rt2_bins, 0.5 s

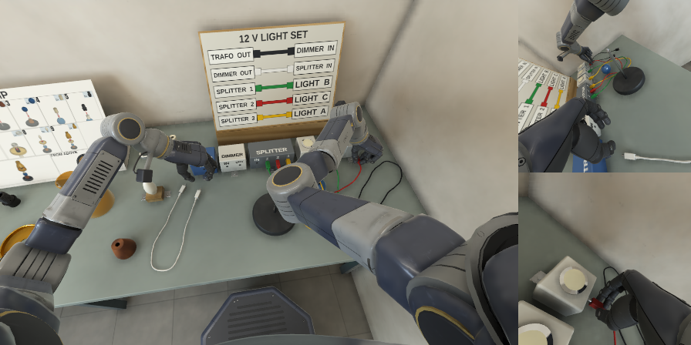R 527 -421 43, -8 0 -100, -4 -100 0, 5, tips 15 34 125, 24 56 126, 6 53 125, -10 43 56, -22 42 51. L 478 108 127, 0 0 -100, -12 99 0, 28, tips 15 -25 125, 24 -68 126, 6 -69 125, -10 -40 66, -21 -39 60. Base. Camera 104 -10 688, 54 -8 -84, -14 -99 0

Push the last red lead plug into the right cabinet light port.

0 131 129 127 129 133 124 255 129 133 126 127 125 127 128 125 127 128 128 128 128 128 128 128 128 128 128 128 128 179 128 128 128 128 128 128 128 128 128 128 128 128 128 128 128 128 128 128
